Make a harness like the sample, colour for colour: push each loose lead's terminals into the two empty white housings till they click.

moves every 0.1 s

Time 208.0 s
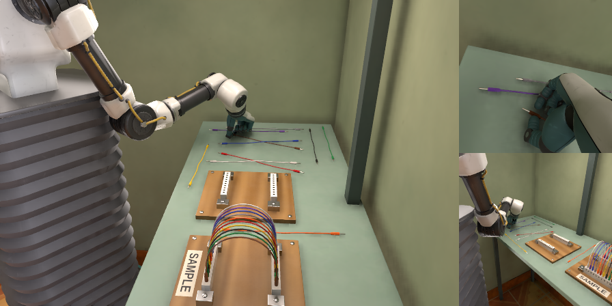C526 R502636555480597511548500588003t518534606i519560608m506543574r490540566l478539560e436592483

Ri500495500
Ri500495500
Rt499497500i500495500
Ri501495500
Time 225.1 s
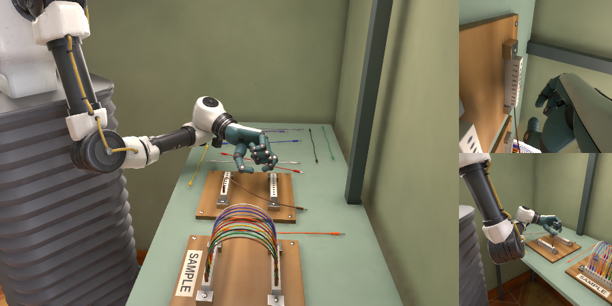C526 R519615451509548413600494508008t518530606i518564608m506543574r490540566l479539559e429594441

R530501496506518502500
R526500495506517503500
R519499496506515503500
R513498497504511502500
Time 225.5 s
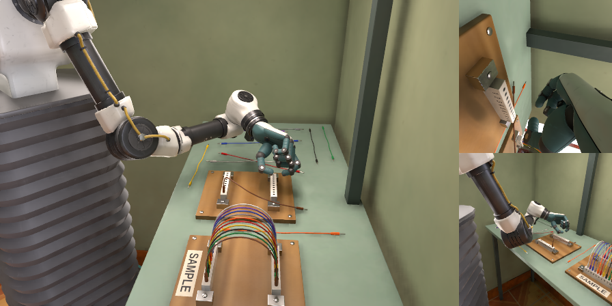C526 R529616449486556418598499483008t518530606i518564608m506543574r490540566l479539559e445590450

R506498499502506501500
R502498500501502500500
R499497500
hold
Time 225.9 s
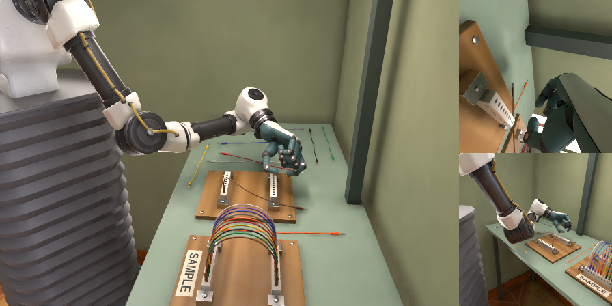C526 R531616449481557420597500477008t518530606i518564608m506543574r490540566l479539559e448589452

hold
R501499496503502496500
R502500491507505492500
R503499488511507489500
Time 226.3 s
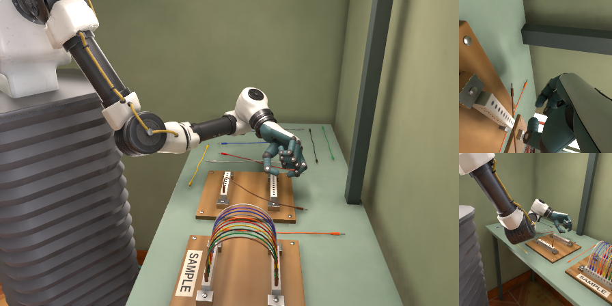C526 R531616447482562423597496474008t518530606i518564608m506543574r490540566l479539559e448588449

R503499487512508488500
R503497487513508487500
R503497488513508487500
R503496490513509487500
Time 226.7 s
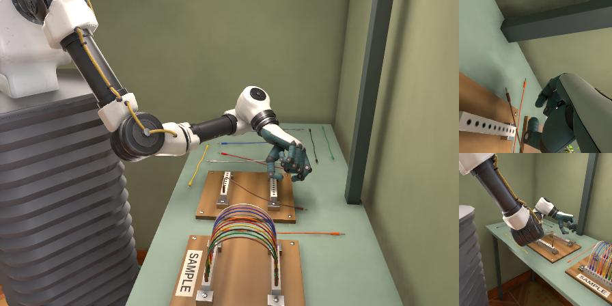C526 R533617443487577438591485462008t518530606i518564608m506543574r490540566l479539559e449586439

R503496491513509488500
R503494493513509488500
R502494494514509488500
R501494496514509489500
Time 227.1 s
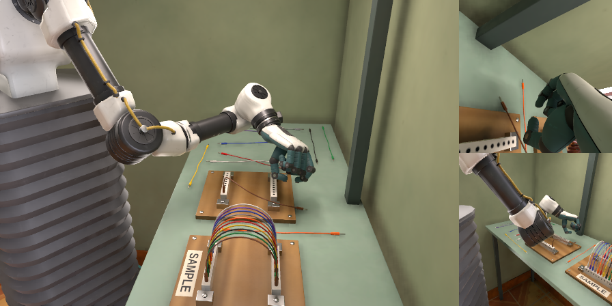C526 R535616440494589455582479447008t518530606i518564608m506543574r490540566l479539559e450581430

R501493497514510489500
R500492499514510490500
R499492500514510490500
R498493502514511491500
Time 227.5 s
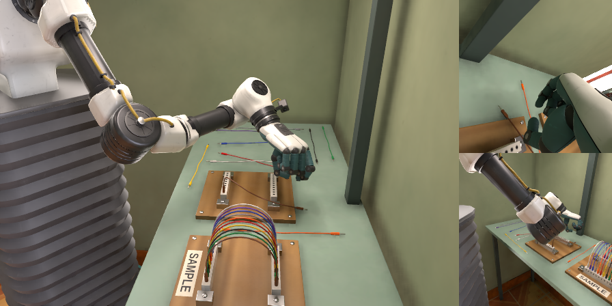C526 R535614440503596474571479433008t518530606i518564608m506543574r490540566l479539560e451575420

R496493503514511492500
R494493505514512493500
R493493506514512494500
R491493508514513495500
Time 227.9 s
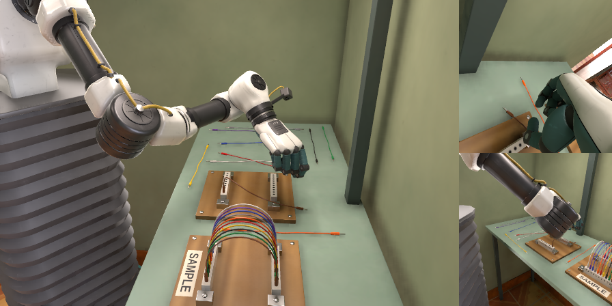C526 R534612442510599490559486420008t518530606i518564608m506543574r490540566l479539560e453567413

R488494508514513495500
R488496508511512497500
R489497506508510499500
R494498504504506500500
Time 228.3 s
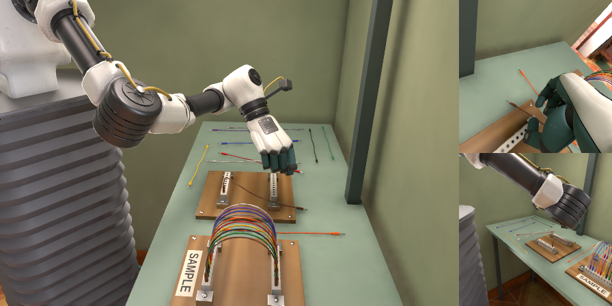C526 R529611445515599506542499409008t518530606i518564608m506543574r490540566l479539560e455559407

hold
hold
hold
R511501493500502503500
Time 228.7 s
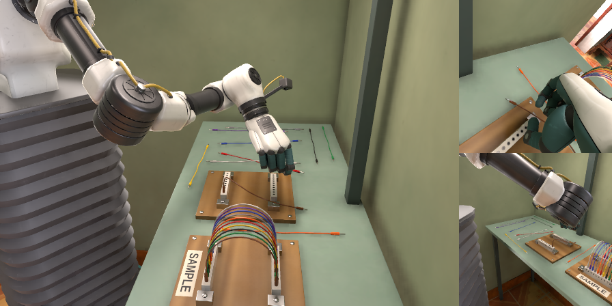C526 R529611446515599507540500409008t518530606i518564608m506543574r490540566l479539560e455558407

R523505484500505507500
R529510479501507511500
R527514480502507514500
R521516486505505516500
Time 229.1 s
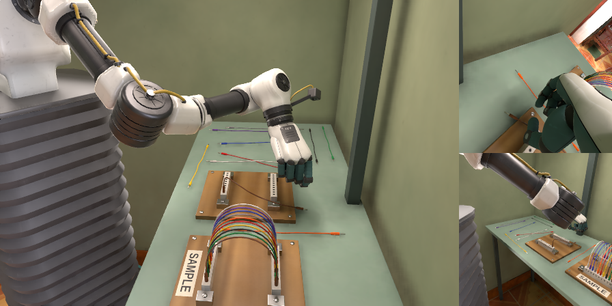C526 R539615438501600508532507405008t518530606i518564608m506543574r490540566l479539560e460563416

R514518493507504516500
R507519500507502513500
R501521504506501511500
R497521506504500507500
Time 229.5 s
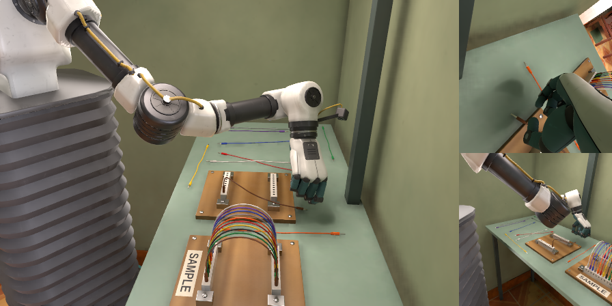C526 R542623437482597518526522406008t518530606i518564608m506543574r490540566l479539560e465568429

R496521506503500503500
R495519505
R495516504500500500500
R496511503
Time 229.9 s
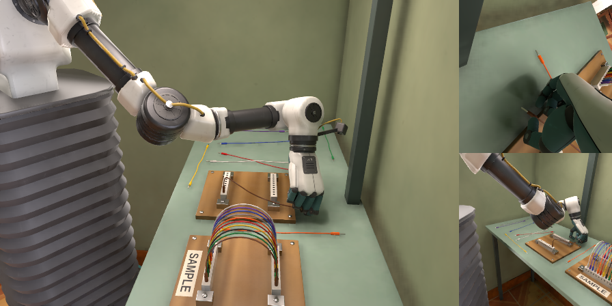C526 R541632439479596520525525407008t518530606i518564608m506543574r490540566l479539560e465572434

R497507502
R498502501
hold
hold
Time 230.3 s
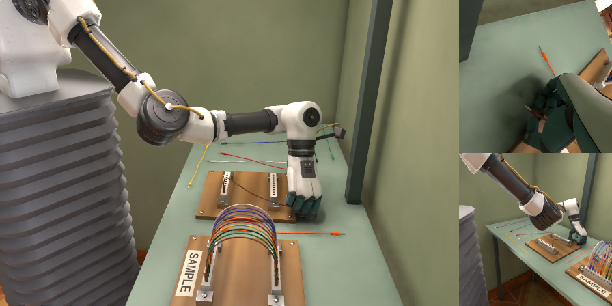C526 R540634440479596520525525406008t518530606i518564608m506543574r490540566l479539560e464573435

hold
hold
R497498500
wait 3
Rt500504500i501495500
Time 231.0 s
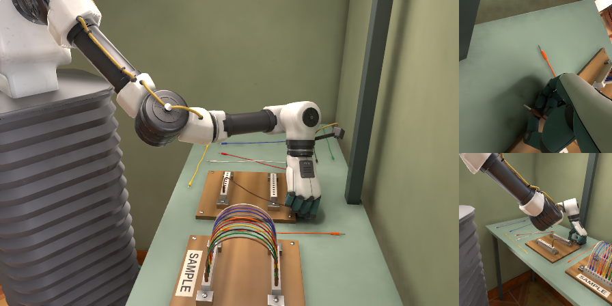C526 R540634440479596520525525406008t518530606i518564608m506543574r490540566l479539560e464573434

hold
Rt500504500
R499498500i500495500
Rt500502500i500495500
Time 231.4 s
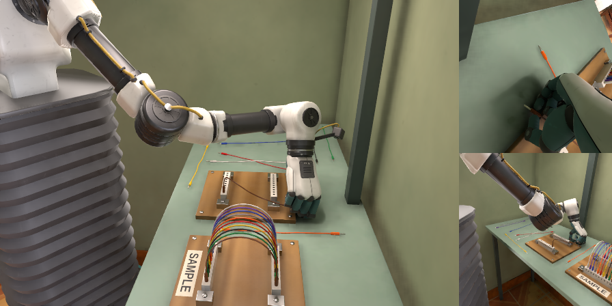C526 R540634440479596520525525406001t518535606i519558608m506543574r490540566l479539560e464573434

Rt500502500i500495500
Rt500502500i501495500
Rt500503500
Rt500502498i501496498
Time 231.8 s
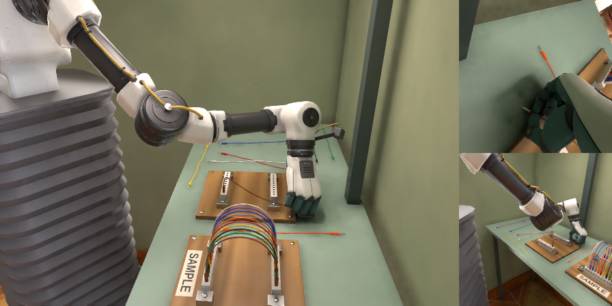C526 R540634439479596520525525406000t518536607i519553609m506543574r490540566l479539560e464573434

Rt500503497m500501498r500500498l500500499
Rt500504497i500495497l500500498
Rm500500498r500500498
Rt501505499i501495498m500500498r500500498
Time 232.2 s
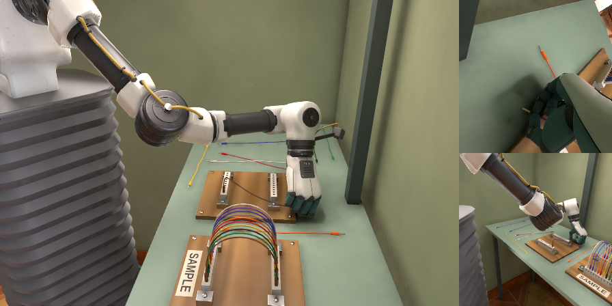C526 R540634439479596520525525406000t517537606i519552608m506544572r490540564l479540558e464573434

Rt501506498i501495497l500500499
Ri501494496m500500498r500501498l500500499
Rt501507497i501493496
hold
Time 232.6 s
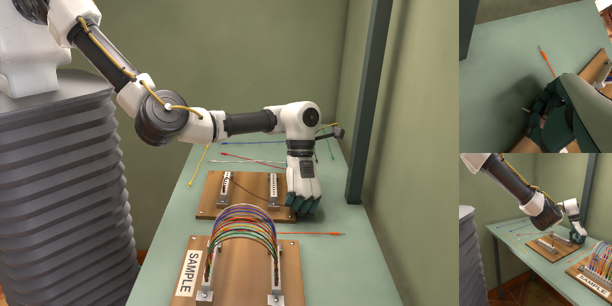C526 R540634439479596520525525406000t518537606i519552608m506544570r490541562l478540557e464573434

R499495500t501508496i502492495m500500499r500500499l500500499
R499492500
R499488500t501509495i502490493m500500499
R498487500
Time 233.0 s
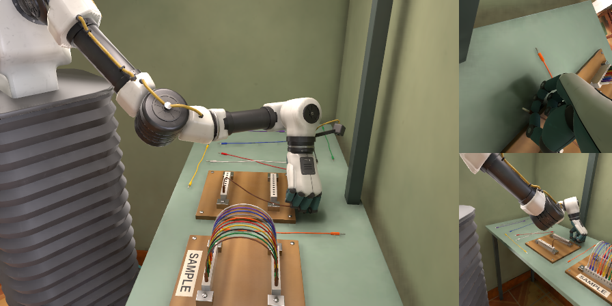C526 R540631439479596520525525406000t518538606i520552608m506544569r490541561l478540556e464572433

R498490501t502511495i500489493m500500499r500500499l501501499
hold
R499497501t502512494i503488492m500500499r500501499
Rm500500497r500501498l500500498
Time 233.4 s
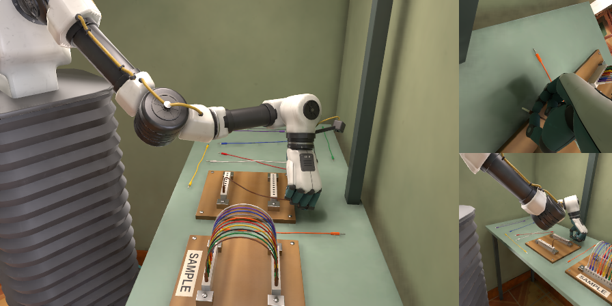C526 R540630440479596520525525406000t518538607i519552609m506544568r490541560l479541555e464571432

Rr500501497
R499498500m500500497l500500498
Rm500501498r500501498l500501498
R500498499
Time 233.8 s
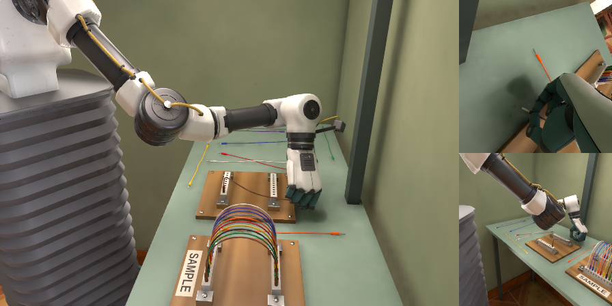C526 R540630439479596520525525406000t518538607i519552609m506544564r490542557l478541552e464571432

hold
R499497500m500500499r499501499l500501499
hold
hold
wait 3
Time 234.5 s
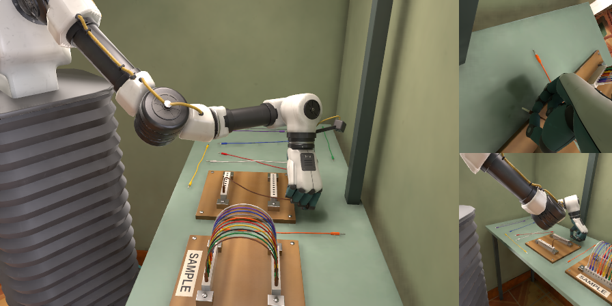C526 R540629439479596520525525406000t518538607i519552609m507545563r490543556l478542551e464571432

R499492501499498500500
R498487501497495500500
R498485501494491500500
R497487501492488500500
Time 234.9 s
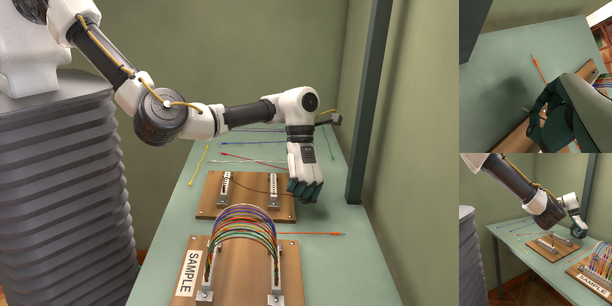C526 R540625439477597513533520408000t518538607i519552609m507545563r490543556l478542551e464571431

R496490502491486501500
R496492502490485501500
R497493504489484501500
R496493504488484502500
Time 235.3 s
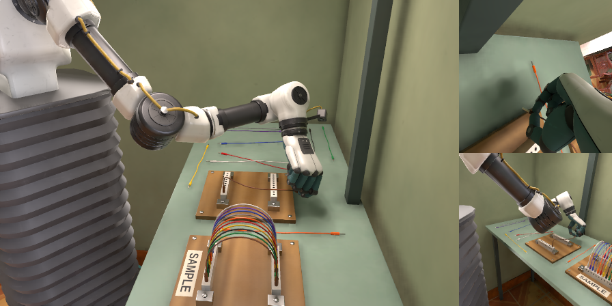C526 R539623439475597493552508415000t518538607i519552609m507545563r490543556l478542551e462574433

R496491504488485502500
R495490504487485502500
R494489505487486502500
R494488506486486502500
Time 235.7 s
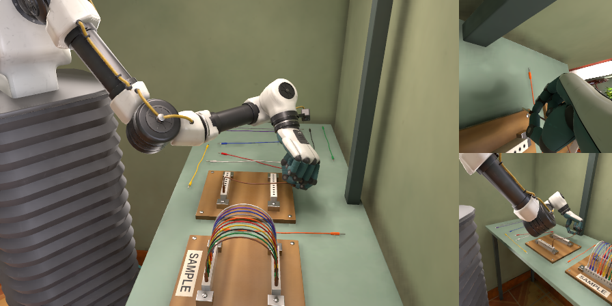C526 R537619440476592471569495427000t518538607i519552609m507545563r490543556l478542551e459578437

R494487506486486503500
R493486506486487503500
R492486506486488503500i503488491r500500499
R491488506485488504500
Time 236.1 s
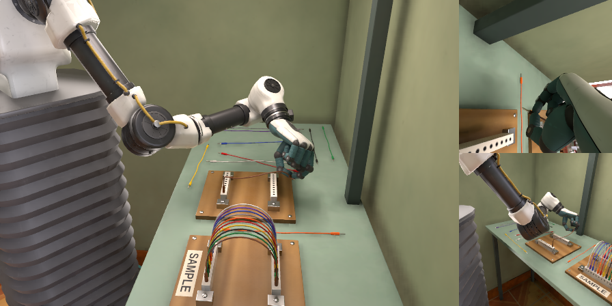C526 R535613442479583449581485443000t518538607i519552609m507545563r490543556l478542551e455582440

R491492504485488505500
R492495502486489506500t502513493i503487490
R492499501486489508500t502511494i503488491
R492501501486490508500
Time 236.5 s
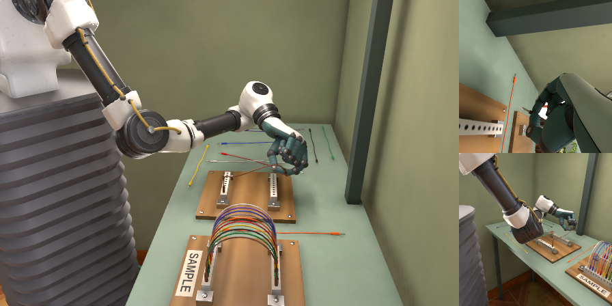C526 R532612442481569430590484460000t518538607i519552608m507545563r490543556l478542551e451586443

R492503501486490509500t501511494
R492502501485490509500
R492503501486490509500
R492503502486490509500
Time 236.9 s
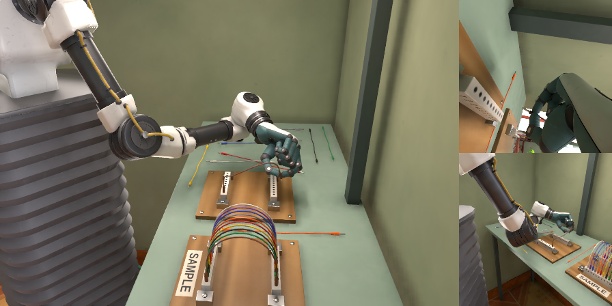C526 R529613442485551415597490476000t518538607i519552608m507545563r490543556l478542551e446589445

R493502503486491509500
R493502503487492508500
R494505501489493507500
R495507499491494506500
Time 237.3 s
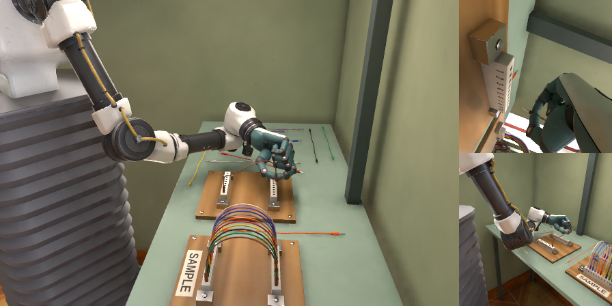C526 R527614442490534406599498489000t518538607i519552608m507545563r490543556l478542551e442591447

R496509498494496504500
R497510498497498502500
R498509498
R499506498
